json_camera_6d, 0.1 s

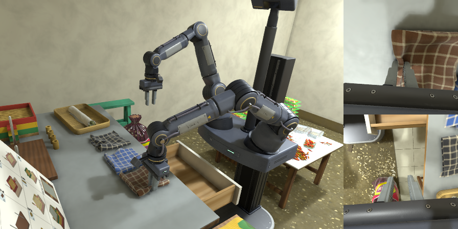R -111 -63 1252, -7 92 39, -80 18 -57, 28. L -70 263 896, -12 89 44, -60 -41 68, 12. Base. Camera 1390, 7 -92 -39
{"right": {"position": [-0.111, -0.063, 1.252], "rotation": [0.599, 0.352, -0.719, -0.797, 0.183, -0.575], "gripper": 0.028}, "left": {"position": [-0.070, 0.263, 0.896], "rotation": [-0.790, 0.184, -0.585, -0.602, -0.414, 0.682], "gripper": 0.012}, "base": [0.000, 0.000, 0.000]}

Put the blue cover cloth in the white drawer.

{"right": {"position": [-0.111, -0.063, 1.252], "rotation": [0.599, 0.352, -0.719, -0.797, 0.184, -0.574], "gripper": 0.028}, "left": {"position": [-0.073, 0.261, 0.899], "rotation": [-0.790, 0.184, -0.585, -0.602, -0.415, 0.683], "gripper": 0.007}, "base": [0.000, 0.000, 0.000]}
